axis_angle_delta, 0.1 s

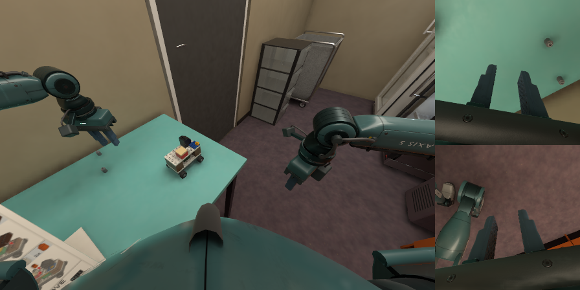R 320 -243 112, 0 -1 -100, 56 -83 0, 30. L 485 345 151, 8 -1 -100, 6 100 0, 31. Base. Head -3 46. Camera 111 -6 499, 70 -4 -72, -5 -100 0

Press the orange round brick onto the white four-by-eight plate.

right position: -0.1 0.1 0.1; rotation: -0.70 -0.70 0.12 0.1
left position: -0.1 0.1 0.0; rotation: -0.82 -0.51 0.27 0.2
base: -1.3 1.7 4.7
